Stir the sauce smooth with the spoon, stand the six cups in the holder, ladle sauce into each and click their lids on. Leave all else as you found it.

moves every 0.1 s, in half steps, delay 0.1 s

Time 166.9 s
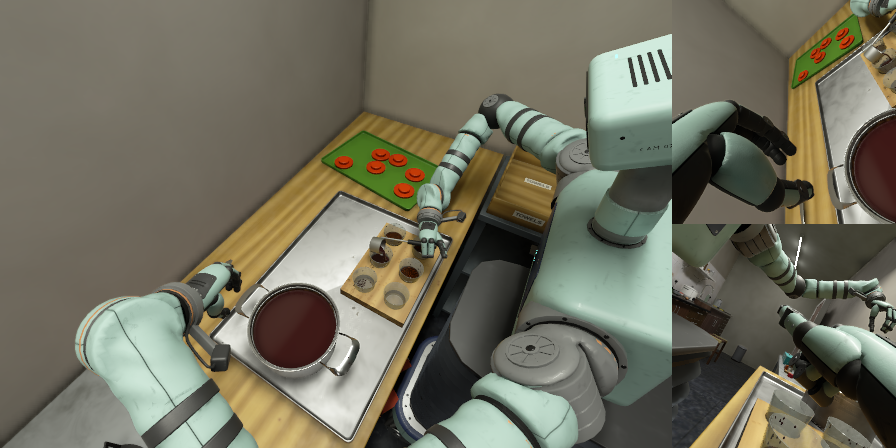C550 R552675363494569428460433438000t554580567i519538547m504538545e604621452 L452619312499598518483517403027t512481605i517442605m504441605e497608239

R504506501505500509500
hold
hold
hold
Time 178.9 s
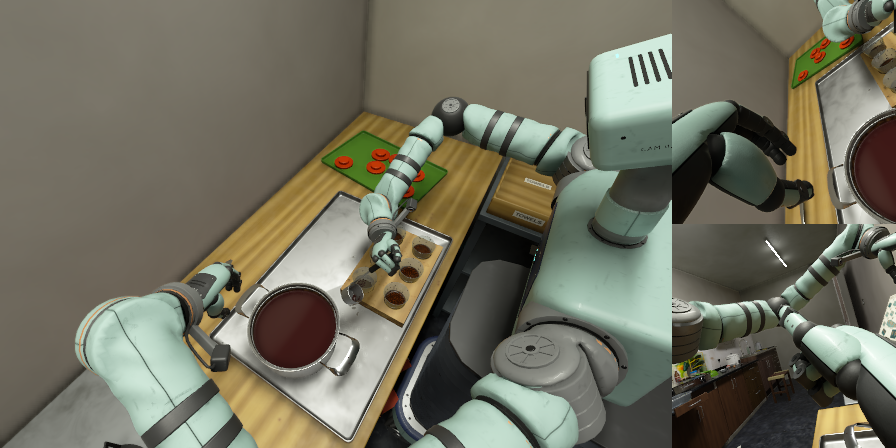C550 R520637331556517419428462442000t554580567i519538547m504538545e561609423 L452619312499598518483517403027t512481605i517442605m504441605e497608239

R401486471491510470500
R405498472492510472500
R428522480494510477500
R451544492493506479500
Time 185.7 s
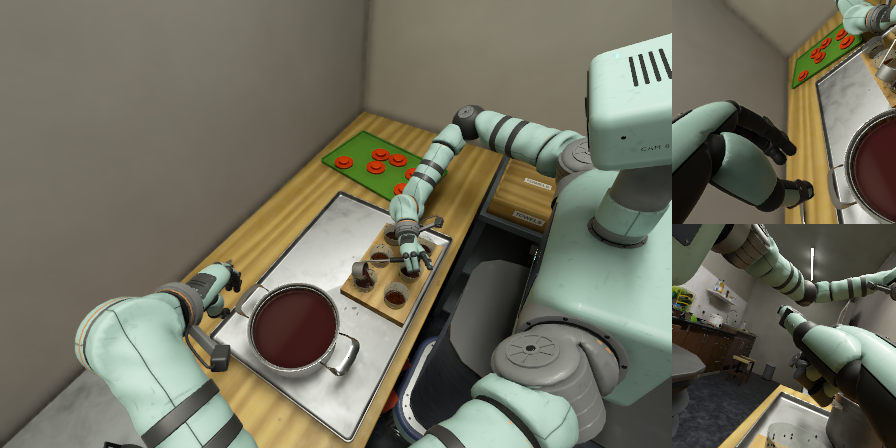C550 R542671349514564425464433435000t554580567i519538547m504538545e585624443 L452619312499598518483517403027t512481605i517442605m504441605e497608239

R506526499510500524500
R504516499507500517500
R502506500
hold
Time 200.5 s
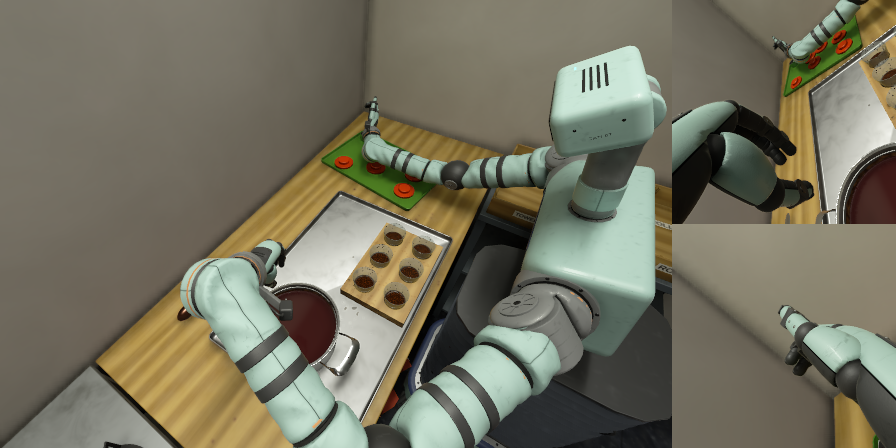C550 R514658527433478571574494567000t554581567i520568588m504571593e586667441 L466630331499598518483517403027t512481605i517442605m504441605e509622258

R506494491
R506492491
R506492491
R506486491
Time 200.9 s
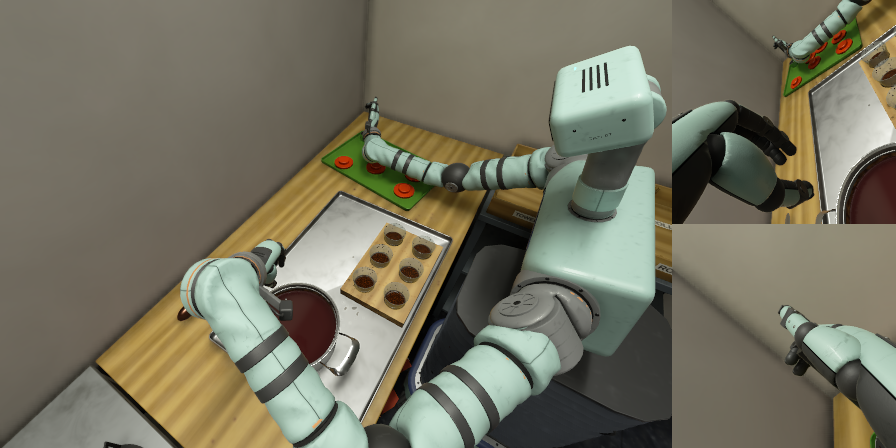C550 R514657525433479571574494568000t554581567i520568588m504571593e587669439 L466630331499598518483517403027t512481605i517442605m504441605e509622258

R506468491
R505450493
R506428491
R506408489
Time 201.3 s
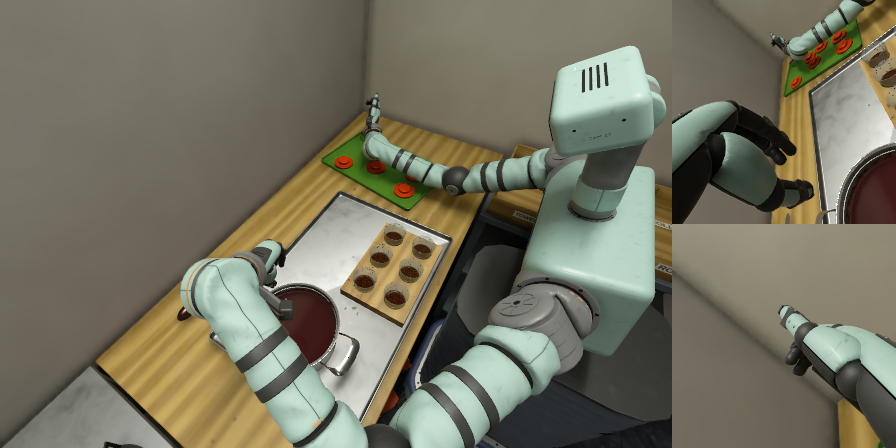C550 R515649524433479571574494568000t554581567i520568588m504571593e587670437 L466630331499598518483517403027t512481605i517442605m504441605e509622258

R510400489e486488500
R514400488e486484502
R516400489e480480499
R518400491e483474507
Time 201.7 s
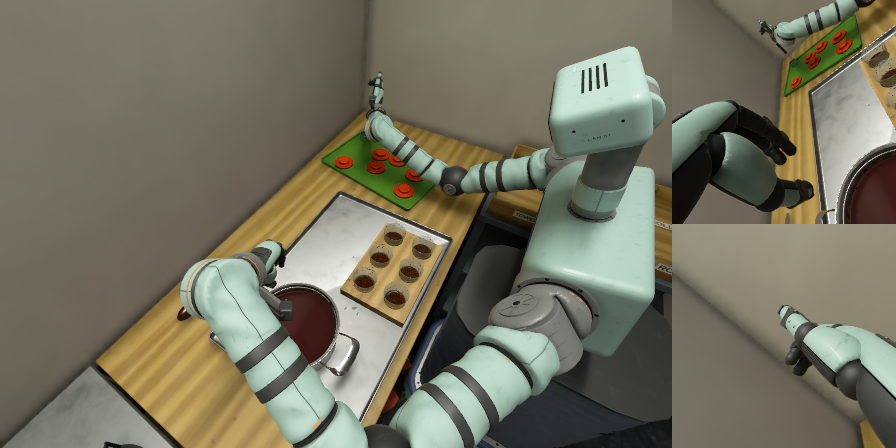C550 R516628521433479571573494568000t554581567i520568588m504571593e583667436 L466630331499598518483517403027t512481605i517442605m504441605e509622258

R516410490e484472511
R516420490
R513442494
R509464497
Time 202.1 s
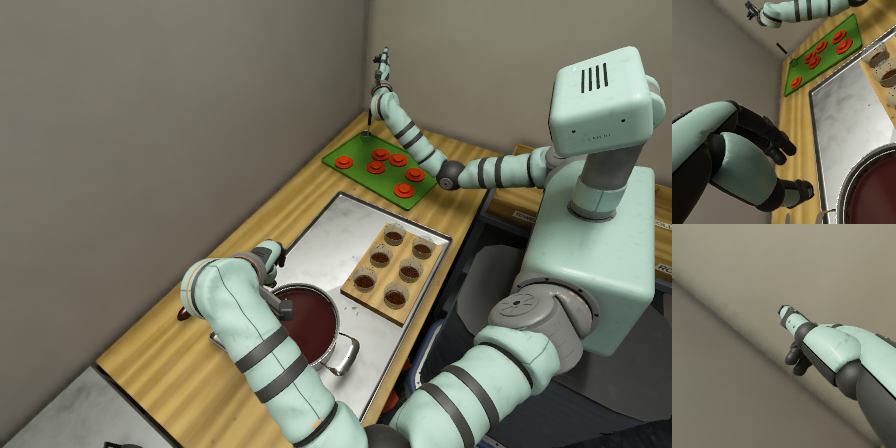C550 R519610519433479571573494568000t554581567i520568588m504571593e580662438 L466630331499598518483517403027t512481605i517442605m504441605e509622258

R504482499
R504494501
hold
hold
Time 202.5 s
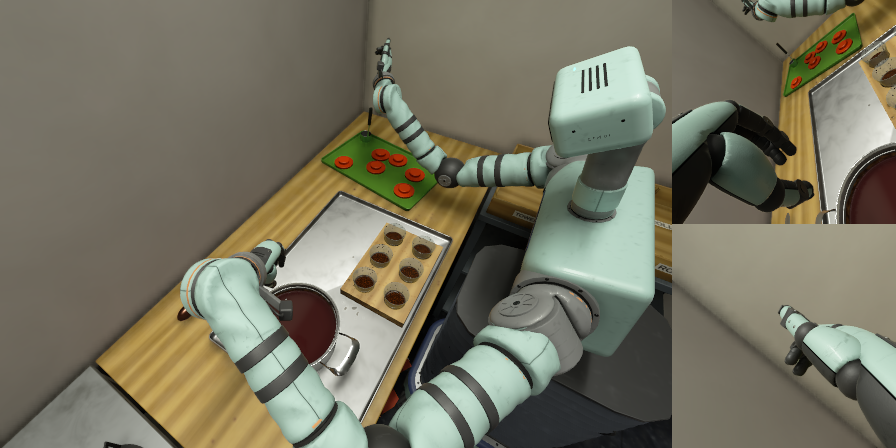C550 R520607519433479571574494568000t554581567i520568588m504571593e580661438 L466630331499598518483517403027t512481605i517442605m504441605e509622258

hold
hold
hold
hold
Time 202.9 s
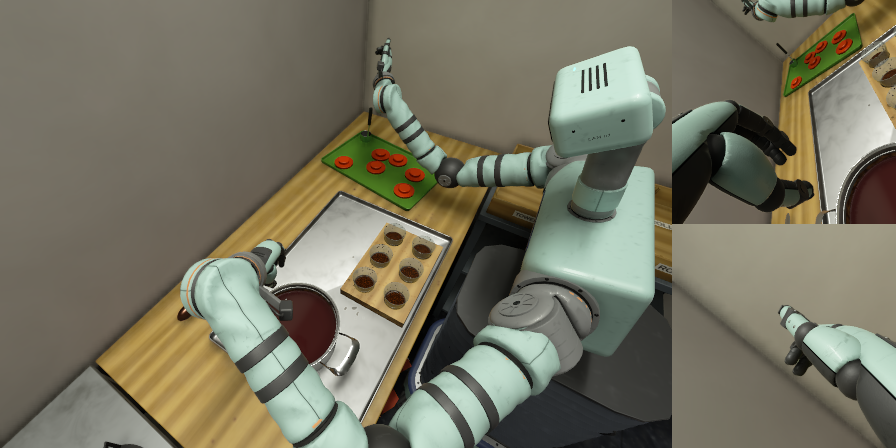C550 R520607519433478571574494568000t554581567i520568588m504571593e580662438 L466630331499598518483517403027t512481605i517442605m504441605e509622258

hold
Rt502498502i500500502
Rt510481512i499505509m500502503
Rt505455528i499513515m500508507
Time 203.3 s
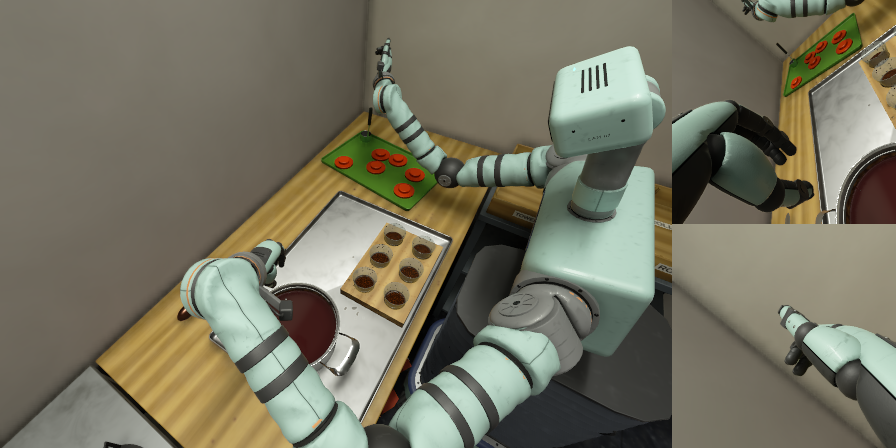C550 R520607519433478571574494568000t557576570i519569592m504571594e580662438 L466630331499598518483517403027t512481605i517442605m504441605e509622258

Rt482432535i498517513m499513510
Rt456431526i499512507m499513508
Rt457452512
Rt473471500i500503500m500506502
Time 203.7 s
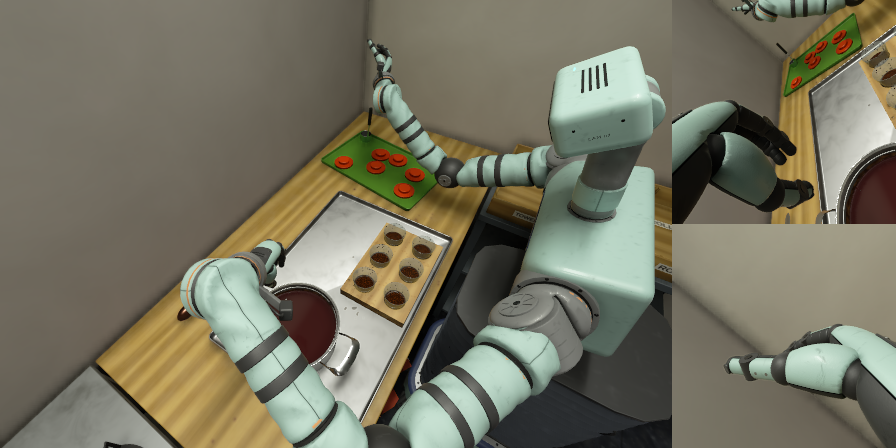C550 R520607519433478571574494568063t535510606i518587604m504585604e580662438 L466630331499598518483517403027t512481605i517442605m504441605e509622258

Rt490485497
Rt494492498
Rt494497499
R504496501
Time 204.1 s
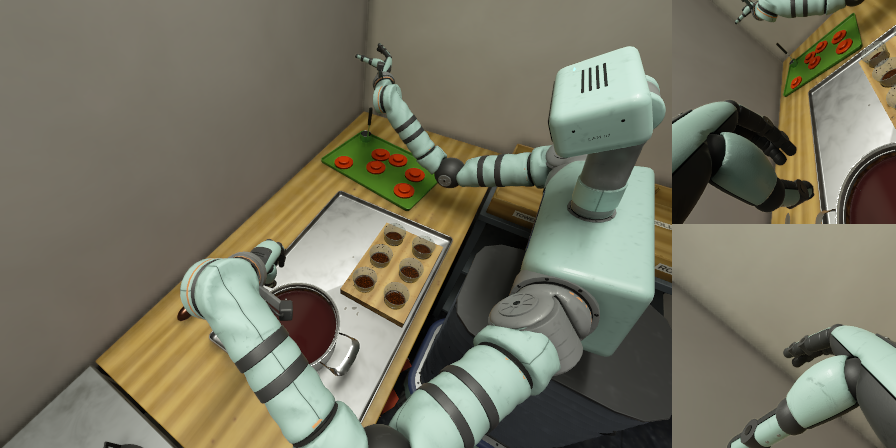C550 R520607519433478571574494568080t516490604i518589604m504590605e580662438 L466630331499598518483517403027t512481605i517442605m504441605e509622258

R504484501508500503500
R507462497517498505500
R509438493529494507500e505490517
R510416488541490509500e509488522
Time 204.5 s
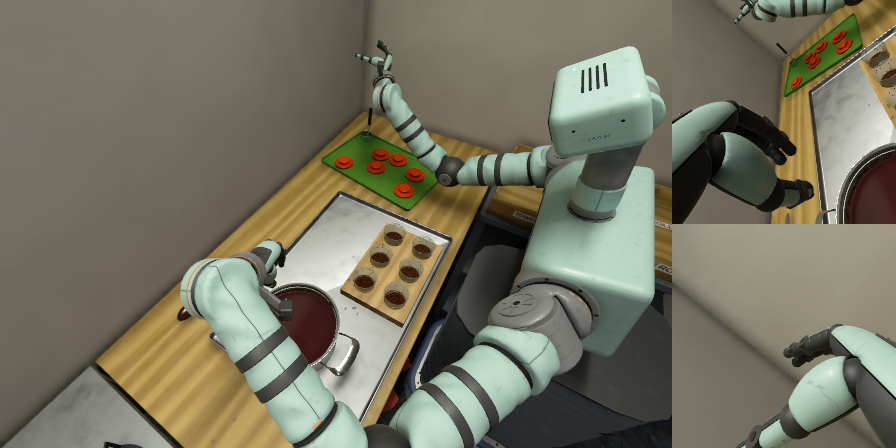C550 R520601518433470568573490568080t513490603i518589604m504590605e581660440 L466630331499598518483517403027t512481605i517442605m504441605e509622258

R506402475549482508500e511486530
R500394462556474505500e516482537
R492396450559466498500e521478542
R482408438559460486500e527474547
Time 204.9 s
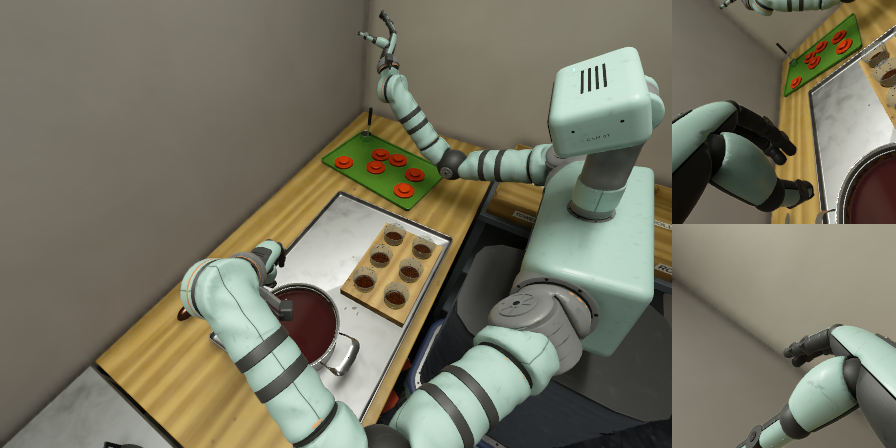C550 R519579511426446541563466570080t513490603i518589604m504590605e584657447 L466630331499598518483517403027t512481605i517442605m504441605e509622258

R472432435555456473500e533472548
R464462439545454459500e536468551
R455490440532456442500
R443506417526458429500e534456550
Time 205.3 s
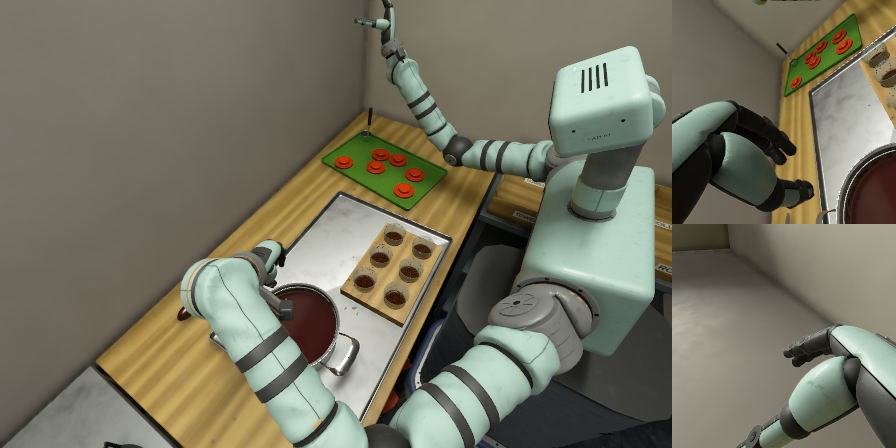C550 R510568496408461495527429566080t513490603i518589604m504590605e589651456 L466630331499598518483517403027t512481605i517442605m504441605e509622258

R435516380527462421500e531442548
R439538358528468417500e522436538
R451556321528466416500e510432526
R472582278531460412500e499428516
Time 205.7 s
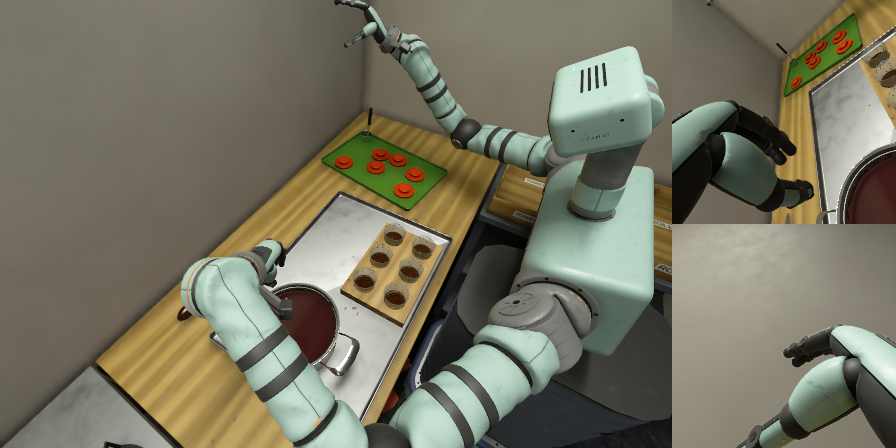C550 R496577468408520467465421550080t513490603i518589604m504590605e593638463 L466630331499598518483517403027t512481605i517442605m504441605e509622258

R503610273535462411500e496426512
R535634313539472413500e497430508
R559644368542482418500e497438504
R570636419543492426500e498444500
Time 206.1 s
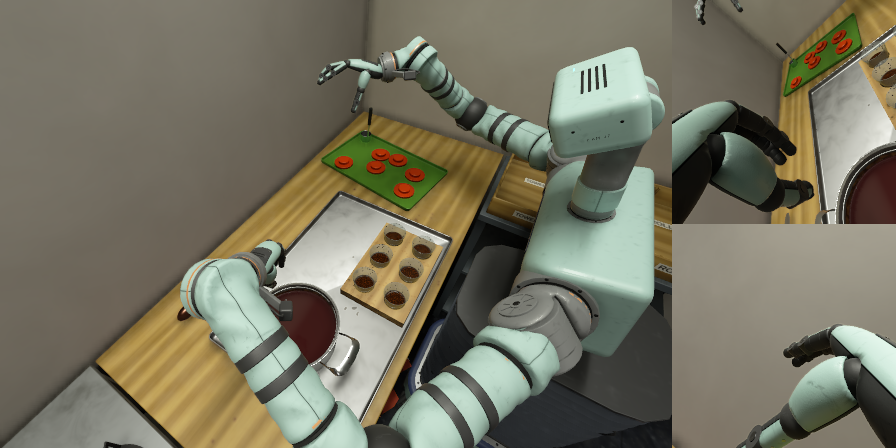C550 R498605424449578464414453520080t513490603i518589604m504590605e593624465 L466630331499598518483517403027t512481605i517442605m504441605e509622258

R576618456541498436500e500452500
R574596482537502447500
R563572496533502459500
R548548502525502472500
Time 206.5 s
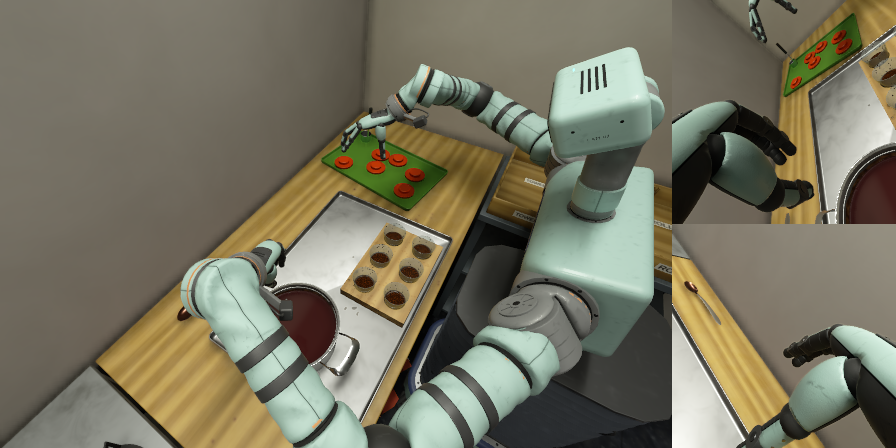C550 R515630417488599490401490512080t513490603i518589604m504590605e594615466 L466630331499598518483517403027t512481605i517442605m504441605e509622258

R532528503515502482500
R516510503508500491500
hold
R504498501
